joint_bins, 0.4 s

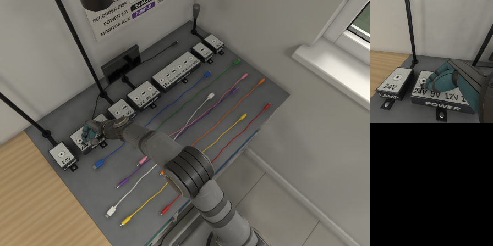R joints 2 48 4 83 91 22 -55, 664 113 854, 14 66 -74, 98 -20 1, 0, tips 13 32 105, 14 46 106, 5 37 62. Torso joints 492. Base. Camera 205 105 1655, 29 -34 -90, -70 -72 5

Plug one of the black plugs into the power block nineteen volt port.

125 121 124 129 116 130 144 0 127 119 130 126 138 130 128 128 128 128 128 128 128
